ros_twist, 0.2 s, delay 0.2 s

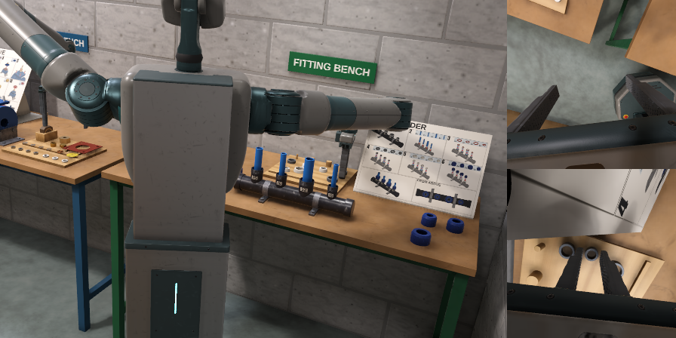R 609 -578 35, 0 0 -100, -94 34 0, 33. L 569 447 179, 0 0 -100, 0 -100 0, 128. Base. Camera -1213 -61 717, 93 -9 -35, -6 -99 8

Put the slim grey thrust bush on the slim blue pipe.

right_twist: {linear: {x: 0.000, y: -0.003, z: -0.001}, angular: {x: 0.00, y: 0.00, z: 0.00}}
right_gripper: {position: 0.033}
left_twist: {linear: {x: 0.000, y: 0.000, z: 0.000}, angular: {x: 0.00, y: 0.00, z: 0.00}}
left_gripper: {position: 0.128}
cmd_vel: {linear: {x: 0.000, y: 0.000}, angular: {z: 0.00}}
